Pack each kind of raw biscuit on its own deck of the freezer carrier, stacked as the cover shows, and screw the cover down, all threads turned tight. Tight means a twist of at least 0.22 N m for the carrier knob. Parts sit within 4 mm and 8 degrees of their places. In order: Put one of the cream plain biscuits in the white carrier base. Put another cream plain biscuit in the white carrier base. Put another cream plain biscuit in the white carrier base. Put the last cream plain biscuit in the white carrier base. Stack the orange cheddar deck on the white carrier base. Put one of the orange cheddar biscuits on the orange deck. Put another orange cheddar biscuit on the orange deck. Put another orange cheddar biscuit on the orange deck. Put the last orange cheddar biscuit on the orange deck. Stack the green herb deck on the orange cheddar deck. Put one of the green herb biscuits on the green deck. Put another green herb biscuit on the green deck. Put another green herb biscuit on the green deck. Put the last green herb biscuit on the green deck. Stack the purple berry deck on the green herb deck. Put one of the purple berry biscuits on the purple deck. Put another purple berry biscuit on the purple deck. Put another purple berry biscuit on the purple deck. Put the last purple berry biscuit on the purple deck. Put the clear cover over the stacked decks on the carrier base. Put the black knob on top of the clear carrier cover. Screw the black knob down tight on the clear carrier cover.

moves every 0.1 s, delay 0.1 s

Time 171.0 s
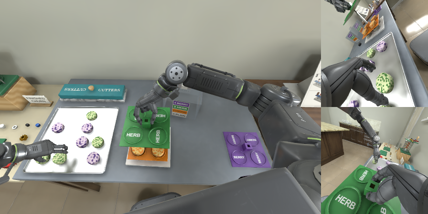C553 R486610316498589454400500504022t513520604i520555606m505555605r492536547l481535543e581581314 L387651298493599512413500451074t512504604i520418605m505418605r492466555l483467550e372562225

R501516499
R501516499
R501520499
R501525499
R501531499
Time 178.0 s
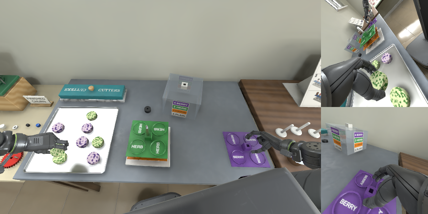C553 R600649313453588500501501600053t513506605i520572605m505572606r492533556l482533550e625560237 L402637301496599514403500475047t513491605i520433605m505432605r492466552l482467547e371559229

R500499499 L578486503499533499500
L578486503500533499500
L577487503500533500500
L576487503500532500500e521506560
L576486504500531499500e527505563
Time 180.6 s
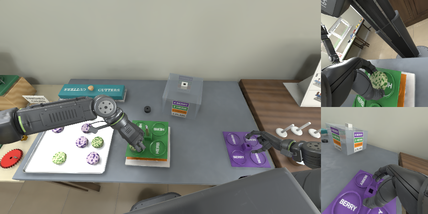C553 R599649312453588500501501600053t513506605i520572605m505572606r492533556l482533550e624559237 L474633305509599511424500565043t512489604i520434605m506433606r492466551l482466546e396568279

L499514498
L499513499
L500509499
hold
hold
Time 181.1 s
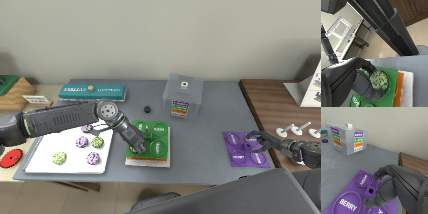C553 R599649312453588500501501600053t513506605i520572605m505572606r492533556l482533550e624559236 L474638305509599510424500565043t512489604i520434605m506433606r492466551l482466546e397571279

hold
L499499499t500497500
L499498499t500499500i500501500m500501500
Lt500501500i500499500m500499500
L499497499t500501500i500498500m500498500
L499494499t500502500i500497500m500497500
L499488499t500503500i500497500m500497500
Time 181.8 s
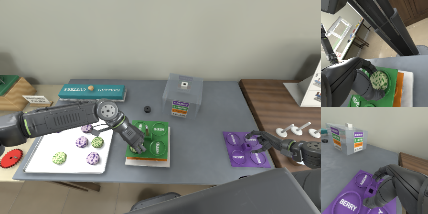C553 R599649312453588500501501600053t513506605i520572605m505572606r492533556l482533550e624559237 L474637305509599511424500565046t512491604i520432605m506432606r492466551l482466546e396571279

L498478498t500506500i500494500m500494500r500500501l500500501
L493469498500499500500t500510500i500489500m500490499r500500502e490482496
L474471497499493500500t500511500i500487500m500488499r500500503e478481483
L454480496498487500500r500500502l500500501e467483468
L438495495497482500500m500495500r500500502l500500501e461491454
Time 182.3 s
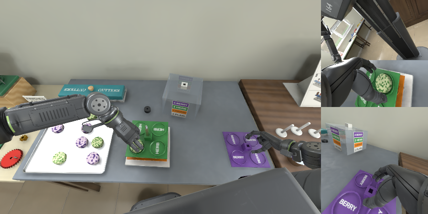C553 R599650312453588500501501600053t513506605i520572605m505572606r492533556l482533550e624559236 L467627305508599511420500560071t512502604i520419605m506419605r492466553l482466547e389565273

L432507494497479500500r500500502l500501503e464494450
L430514494496476500500
L430517494496475501500
L430517494496474501500
L430517494496473502500
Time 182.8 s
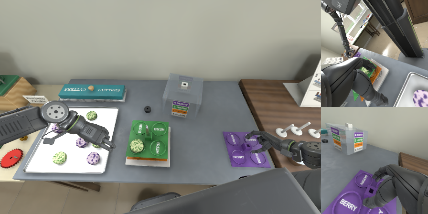C553 R600649312453588500501501600053t513506605i520572605m505572606r492533556l482533550e624559237 L437632302505600507404503528074t512504604i520417605m506417605r492466555l482467550e376563250

L429517494496472502500
L429518494496473502500
L429518494497474501500e493494469
L430518495497475501500
L432519495497477501500
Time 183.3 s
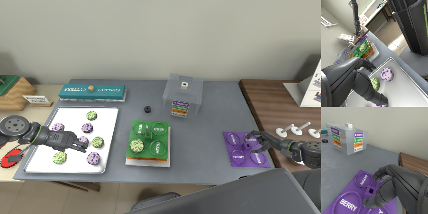C553 R600649313453588500501501600053t513506605i520572605m505572606r492533556l482533550e625559237 L406640300502600503401502487074t512504604i520417605m506417605r492466555l482467550e372562235

L437522495497480501500
L452525496498486501500
L469526497499491501500
L485519498
L495510499
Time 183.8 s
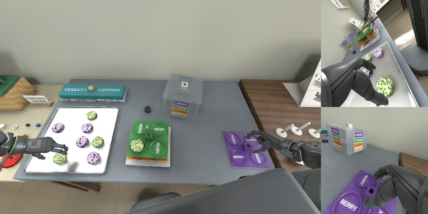C553 R600649313453588500501501600053t513506605i520572605m505572606r492533556l482533550e625559237 L387650299501600500406501467074t512504604i520417605m506417605r492466555l482467550e373565234

hold
L501500499500500501500
hold
hold
L500507500t501496500i499504500m500503500
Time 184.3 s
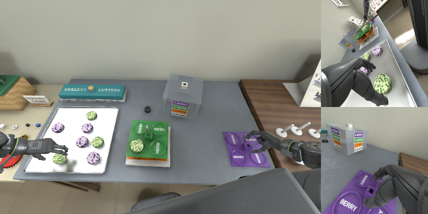C553 R600649313453588500501501600053t513506605i520572605m505572606r492533556l482533550e625559237 L386651299500600500406500467074t512504604i520417605m506417605r492466555l482467550e373566234

L501515500t501494500i499506500m500505500
L501520500i500506500m500505500
L501519499t500494500i500506500m500505500
L500513499t500494500i500506500m500505500
Lt500494500i500506500m500505500
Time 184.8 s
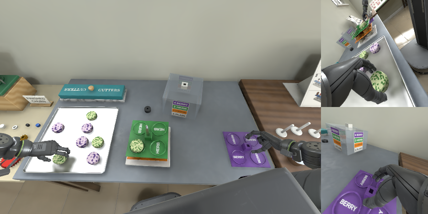C553 R600649312453588500501501600053t513506605i520572605m505572606r492533556l482533550e625559237 L387658299501600500406500467058t513496604i520426605m506424605r492466555l482467550e374569237

Lt500494500i500506500m500505500
Lt500495500i500506500m500505500
Lt500495500i500506500m500505500
Lt500501500i500500501m500505500
Lm500505500
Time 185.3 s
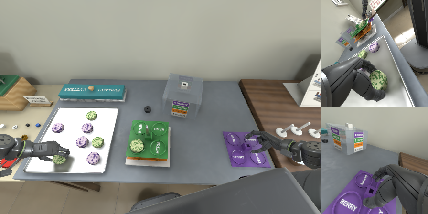C553 R600649313453588500501501600053t513506605i520572605m505572606r492533556l482533550e625559237 L387659299500600500406500467049t513492604i520431605m506431605r492466555l482467550e374570237

Lt500497500i500502500m500501500
Lt500493500r500500498l501500499
L500491499i500503499l501500498
L501477499m500501500r500500497e495484494
L511463503i499503500m500502500l500500498e494480490
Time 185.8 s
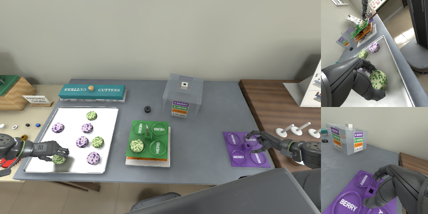C553 R600649312453588500501501600053t513506605i520572605m505572606r492533556l482533550e625559237 L387656299500600500406500467047t513491604i520431605m506431605r492466553l483467548e373568236

L527455510500502500500r499500498e495480492
L544459516500503500500l500500498e498487501
L557469522500504500500e501492513
L566479525500504499500e504498525
L569484527500505499500e507501533
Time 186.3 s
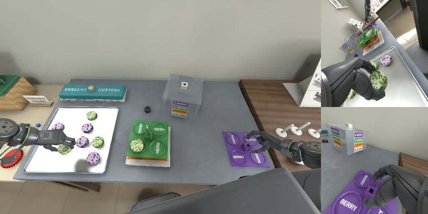C553 R600649313453588500501501600053t513506605i520572605m505572606r492533556l482533550e625560237 L405641307500600500404499471046t513490604i520432605m506431605r491466551l482467546e373562238

L570487527501505499500e510502538
L569487526501505500500e514503543
L569487525501505500500i500504500m500503500l500499500e517501545
L569487525500505499500e522501549
L570487526500505499500e526500550
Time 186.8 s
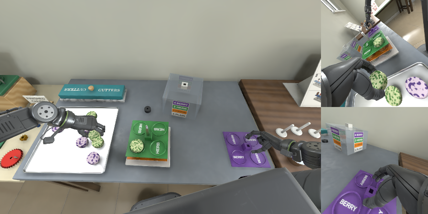C553 R600649312453588500501501600053t513506605i520572605m505572606r492533556l482533550e625559237 L436635319499600500402499478045t513490605i520433606m506432606r491466551l482466546e379563257

L570487527501505499500e531500551
L570487525501505499500e535498550
L570487522501506499500
L571487515500505500500
L572487506500505500500
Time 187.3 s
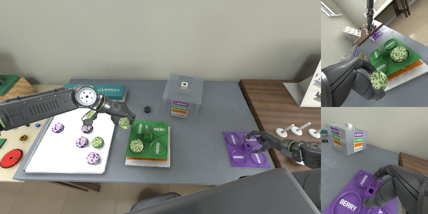C553 R600649312453588500501501600053t513506605i520572605m505572606r492533556l482533550e624559236 L466630329500600500401500486044t513490605i520433606m506433606r491466551l482466546e394562279

L572489496501504500500e542494535
L572492488501504499500t500494500m500502499e542492531
L560502485501503499500
L541515488500502499500
L521520492
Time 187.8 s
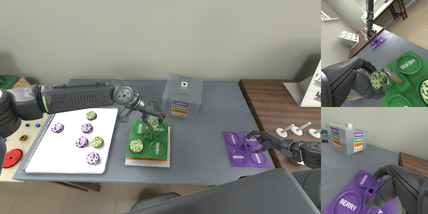C553 R599649312453588500501501600053t513506605i520572605m505572606r492533556l482533550e624559236 L494629327499600500400499492044t512489605i520434606m506433605r491466551l482466546e410561291

L508514496
hold
hold
hold
L500507499
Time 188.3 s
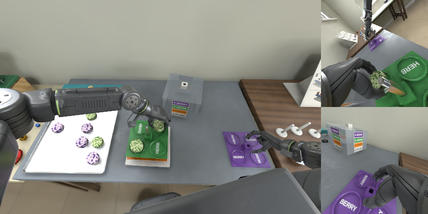C553 R599649312453588500501501600053t513506605i520572605m505572606r492533556l482533550e624559236 L497633326500600500400500492043t512489605i520434606m506433605r491466551l482466546e413563292

L500514499
L499516498
L499513498
L499507499
hold
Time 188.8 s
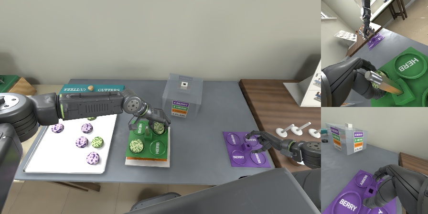C553 R599649312453588500501501600053t513506605i520572605m505572606r492533556l482533550e624559236 L497638326500600500400500492043t512489605i520434606m506433605r491466551l482466546e414567292

hold
hold
Lt500498500i500502500m500501500
L499499499t499500500i500500501m500500501
Lt500501500i500499500m500499500
L499498498t500502500i500498500m500498500
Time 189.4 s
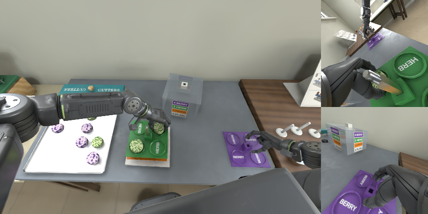C553 R599649312453588500501501600053t513506605i520572605m505572606r492533556l482533550e624559236 L497638326500600500400500492044t512489605i520433606m506432606r491466551l482466546e414567292

L499494498t500502500i500497499m500497499
L499487499t500503500i500497500m500497500
L497476500t500508500i500492500m500492500r500500502l500500501e494484500
L491467501500499500500t500513500i500487500m500487500l500501502e490478499
L472470507500495500500r500501502l501501502e479480492
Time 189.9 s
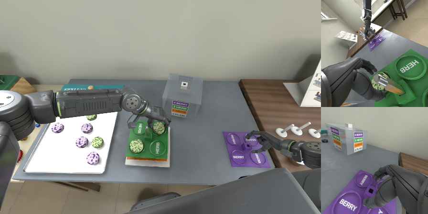C553 R599649312453588500501501600053t513506605i520572605m505572606r492533556l482533550e624559236 L496631326500600500400500491061t512497605i520424606m506424605r491466553l482466547e412562292

L451481514500491500500r500500502l501501502e468489483
L436496520500487500500l501500502e462496476
L429507522500484500500r500500502
L428514522500482500500l500500501
L428516522500481500500
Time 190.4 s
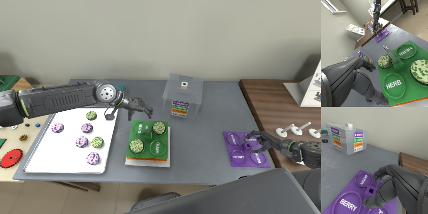C553 R599649312453588500501501600053t513506605i520572605m505572606r492533556l482533550e624559236 L471629335500600500404500472075t512504605i520418606m506417605r491466555l482467550e397561282

L428516522500480500500e476507475
L428516522501480501500e481506479
L427517521501480501500e485508482
L427517521500480501500e488510483
L427517522500481500500e492510486
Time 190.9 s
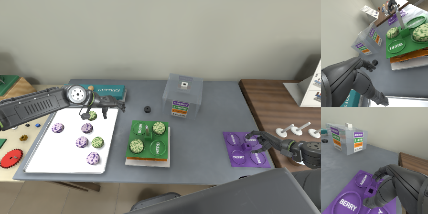C553 R600649312453588500501501600053t513506605i520572605m505572606r492533556l482533550e624559237 L439637344500600500416500445075t512504605i520418606m506417605r491466556l482467550e388565272

L428516522500482500500
L429518522501483501500
L433521520501485501500
L448525516501488501500
L467528510
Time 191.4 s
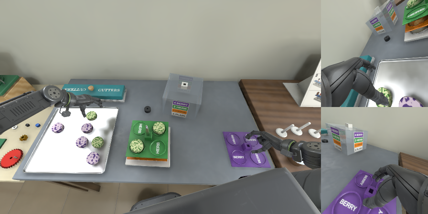C553 R600649312453588500501501600053t513506605i520572605m505572606r492533556l482533550e625559236 L410646354501600500432500427075t512504605i520418606m506417605r491466556l482467550e390572270

L484521505500496501500
hold
hold
hold
hold
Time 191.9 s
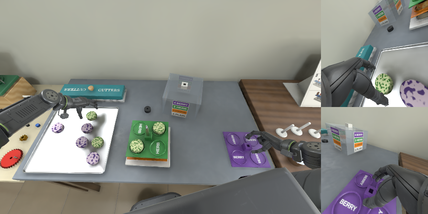C553 R600649312453588500501501600053t513506605i520572605m505572606r492533556l482533550e624559236 L405651355500600500435500424075t512504605i520418606m506417605r491466556l482467550e392576272

hold
hold
L501499499
L501499499
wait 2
L500507499t500496500i500504500m500505500
L499515499
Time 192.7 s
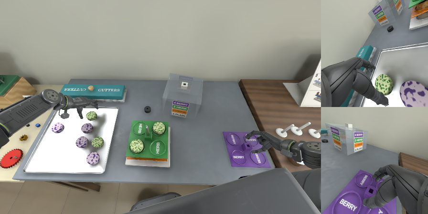C553 R600649312453588500501501600053t513506605i520572605m505572606r492533556l482533550e624559236 L406651355500600500435500424073t512504605i520418606m506418605r491466556l482467550e393576272

L499520499m500505500
L499519499t500497499i500503499m500505500
L500513498t500497499i500503499m500505500
Lt500497500i500504500m500505500
Lt500494500i500506500m500505500
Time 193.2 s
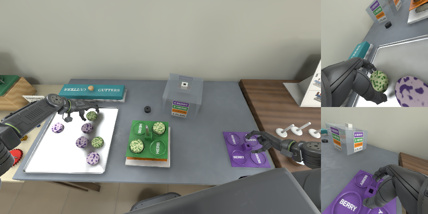C553 R600649312453588500501501600053t513506605i520572605m505572606r492533556l482533550e624559236 L406658355500600500435500424060t512498604i520425605m506426605r491466556l482467550e397581273

L500500499t500494500i500507500m500505500
Li500505500m500505500
Lt500495500i500505500m500505500
Lt501500500i500505500m500505500
Lt500499500i500500501m499500500
Lt500494500i500501500m500501500r500500499l500500499
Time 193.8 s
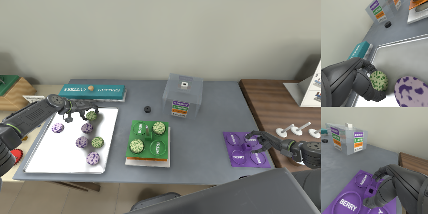C553 R600649312453588500501501600053t513506605i520572605m505572606r492533556l482533550e624559236 L406658355500600500435500424049t513494604i520433605m505433605r491466556l482467550e397581274

Lr500500498l500500498
L499497499i500502500
L500484499i500503500m500503500r500500497l501500498e491488498
L503469497m500503499l501499498e482477493
L516457492r500499498e474466488
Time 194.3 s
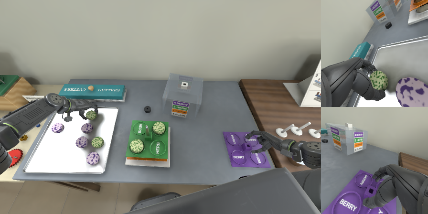C553 R600649312453588500501501600053t513506605i520572605m505572606r492533556l482533550e624559236 L406654355500600500435500424047t512491604i520432606m506432605r491467552l482467547e394578272

L532453485e473462486
L549459478500500499500e478462489
L560468474e486464494
L566476472e494467501
L568480471e500468507
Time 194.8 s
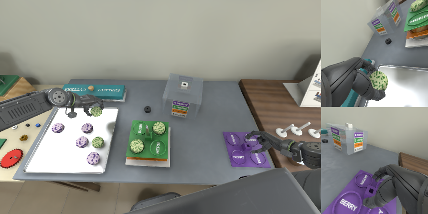C553 R600650312453588500501501600053t513506605i520572605m505572606r492533556l482533550e624560237 L426638347499600500435500424046t512491604i520433606m506433605r492466551l482466546e385562269

L568481470e505474511
L568481470
L568481470
L568482470
L567485471
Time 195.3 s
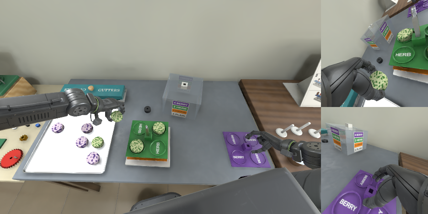C553 R600649312453588500501501600053t513506605i520572605m505572606r492533556l482533550e624559237 L456630335499600500435500424046t512491604i520433606m506433605r492466551l482466546e388555274

L564490473500500499500t500495500i500503500m500503500
L549504479
L531516486
L514517492
hold
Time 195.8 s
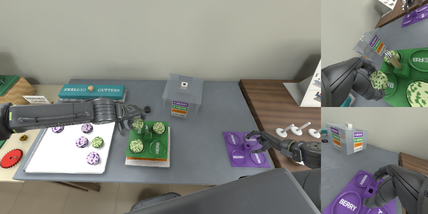C553 R599649312453588500501501600053t513506605i520572605m505572606r492533556l482533550e624559237 L475632327500600500435500424045t512490605i520434606m506433605r492466551l482466546e395563280

L500503498
hold
hold
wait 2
L498499499
hold
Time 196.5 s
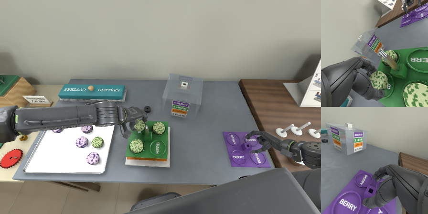C553 R599649312453588500501501600053t513506605i520572605m505572606r492533556l482533550e624559237 L476633327500600500435500424044t512490605i520434606m506434605r492466551l482466546e395564280

hold
hold
L499507499e501501501
L499513500
L500515500
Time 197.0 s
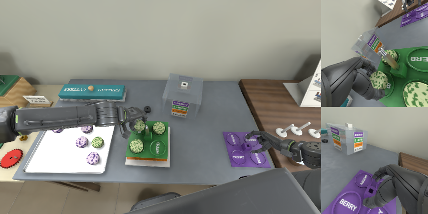C553 R599649312453588500501501600053t513506605i520572605m505572606r492533556l482533550e624559237 L475635327500600500435500424044t512490605i520434606m506434605r492466551l482466546e396564280

L500512499
L500507499
hold
hold
hold
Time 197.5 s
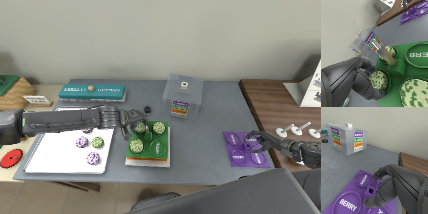C553 R599649312453588500501501600053t513506605i520572605m505572606r492533556l482533550e624559237 L476639327500600500435500424044t512490605i520434606m506434605r492466551l482466546e397566280

Lt500498500i500501500m500501500
L499498498t501500500i500499500m500500501
Lt500501500m500499500
L499497499t500502500i500498500m500498500
L499494499t500503500i500498500m500497499
L499488499t500503500i500497500m500497500
L497477498t500508500i500491500m500491500r500500502l500500501
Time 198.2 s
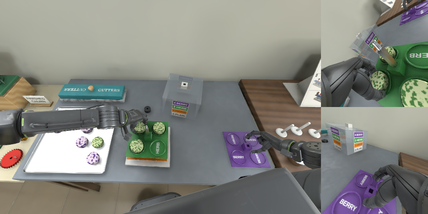C553 R599649312453588500501501600053t513506605i520572605m505572606r492533556l482533550e624559237 L475637327500600500435500424049t513492605i520431606m506431605r492466551l482466546e396565280

L492469497500501500500t500512500i500486500m500487500
L472475493501505501500t500510500r500501502
L451490489503508502500r500500502l500500501e468475470
L436507487504511503500l500500501
L431519486504513503500r500500502l500500501
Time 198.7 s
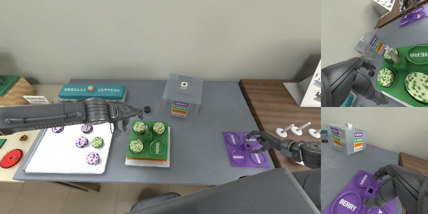C553 R599650312453588500501501600053t513506605i520572605m505572606r492533556l482533550e624559236 L464629325498600503430501428074t512504605i520417606m506418605r492466554l482466548e386556271

L431526486504514503500l500500501e474491463
L431529486504514504500e477500462
L433530487505514504500e480511461
L437532487504513504500e485516466
L451534490503510503500l500501501e492518478
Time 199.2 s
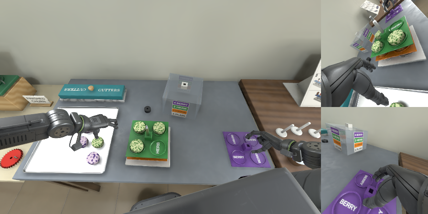C553 R600649312453588500501501600053t513506605i520572605m505572606r492533556l482533550e624559237 L435641320495599509417501444075t512505605i520417606m506418605r492466556l482466549e377557255

L468532493502506502500
L484523496
L493511498501502501500
hold
hold
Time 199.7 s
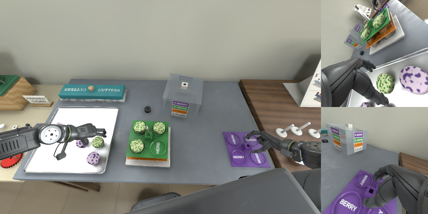C553 R600649312453588500501501600053t513506605i520572605m505572606r492533556l482533550e625559237 L424651317494599512413500451075t512505605i520417606m506418605r492466556l482467550e376562252

hold
L501507499t500498500i500501500m500503500
L501514499t500496500i500504500m500505500
L501519499t500496500
L500518499t500496500m500505500
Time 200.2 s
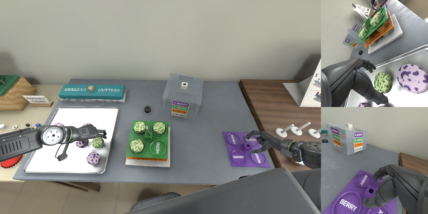C553 R600649312453588500501501600053t513506605i520572605m505572606r492533556l482533550e624559237 L424655317494599512413500451068t513501605i520421606m506422605r492466556l482467550e377565253

L500512499t500496500i500503500m500505500
L499506499t500496500i500503500m500505500
Lt500496500m500505500
Lt500497500i500503500m500505500
Lt500497500i500503500m500505500
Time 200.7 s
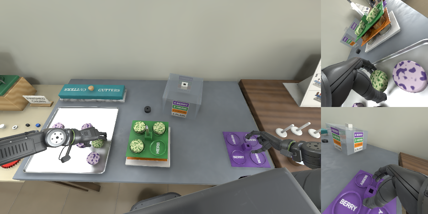C553 R600649312453588500501501600053t513506605i520572605m505572606r492533556l482533550e624559237 L424658317494599512413500451057t513496605i520424606m506429605r492466556l482467550e378567253

Lt500497500m500505500
Lt500497500i500503500m500505500
Lt500496500i500503500m500505500
Lt500501500i500503500m500499500
Li500503500m500499500
Li500504500
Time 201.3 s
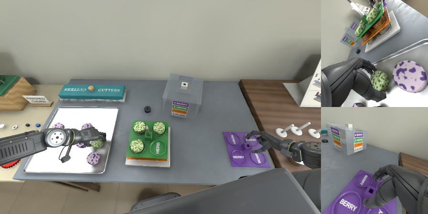C553 R600649312453588500501501600053t513506605i520572605m505572606r492533556l482533550e624559237 L424658317494599512413500451052t513495605i520430606m506432605r492466556l482467550e378567253

L500499499i500504500
Li500504500
Li500505500
Lt500499500i500501500m500501500
L500497499t500495500i500502499m500503499r500500498l501500499
L501483498t500494500i500501499l501500498
L504468496r500500497
